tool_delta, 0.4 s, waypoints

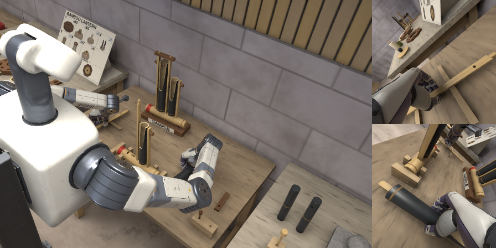R 128 1106 974, 10 99 -10, -73 14 67, 38, tips 17 18 126, 21 72 127, 4 71 127, -12 83 122, -28 85 110. L -314 1111 1249, 0 100 0, 76 0 -65, 14, tips 16 -32 125, 21 -61 126, 4 -61 125, -12 -69 122, -28 -71 109. Base. Camera 1133, 7 65 76, 99 -10 0

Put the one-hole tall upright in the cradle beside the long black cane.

R500500500500500500485t500518497i500491498m500493498r500500500 L500500500500500500486t499489496i500507497m501506498l500500500 B500500500
